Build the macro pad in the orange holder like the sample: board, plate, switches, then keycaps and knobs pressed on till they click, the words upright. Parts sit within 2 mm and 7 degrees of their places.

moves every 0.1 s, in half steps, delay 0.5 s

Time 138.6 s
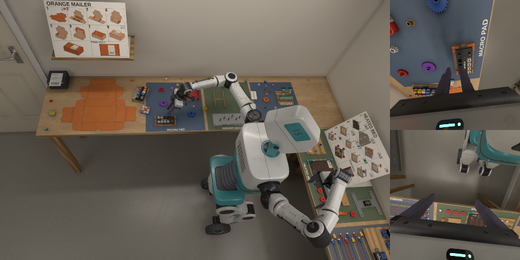C559 R692835357500600500491500600128e649767295 L497881511461592497509501400025e597824539

L615502558500500492500
L612500556500500490500
L613502558500500490500
L613502558500500492500
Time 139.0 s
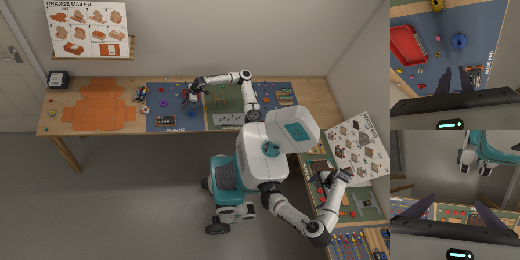C559 R692835357500600500491500600128e649767295 L522881524467594498510501400025e621822543

L613502558500500492500
L612500556500500490500
L613500558500500490500
L613500558500500492500
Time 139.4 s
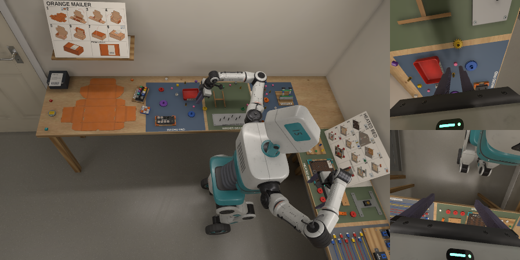C559 R692835357500600500491500600128e649767295 L548881537472596498510501400025e644822539

L613502558502500491500
L612502556502500491500
L613502558500500490500
L613500558500500490500
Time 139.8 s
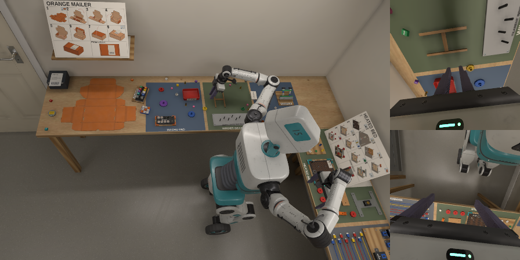C559 R692835357500600500491500600128e649767295 L573882549478598498510500400025e662821530

L613500558502500491500
L613500558502500491500
L613502558502500491500
L611502559502500491500
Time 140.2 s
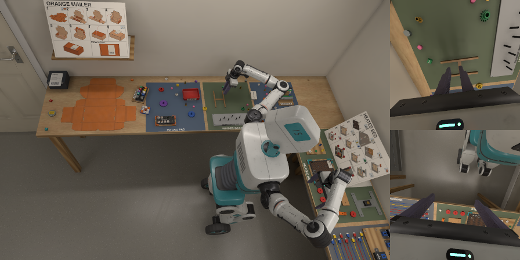C559 R692835357500600500491500600128e649767295 L598882562484599499510500401025e672821521

L613500558502502489500
L613500558502502489500
L608500557502500491500
L604500554502500491500
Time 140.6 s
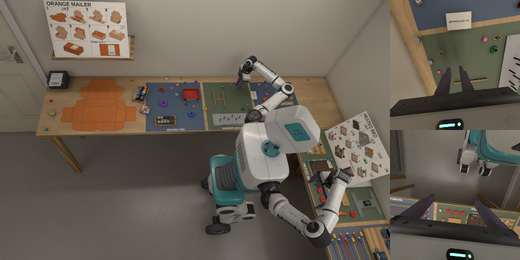C559 R692835357500600500491500600128e649767295 L623882575489599499510500401025e677820517

L583502543
L559508532501500494500
L532514520
L512522510
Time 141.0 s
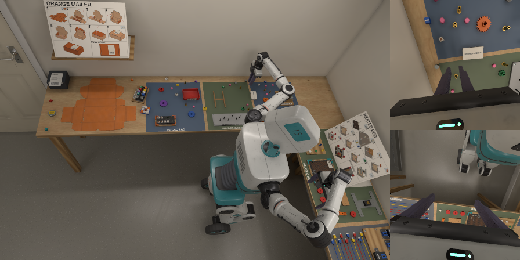C559 R692835357500600500491500600128e649767295 L648882587495600499509500400025e676820518

L503520504
L500510502
L498502500502500500500
L498500500
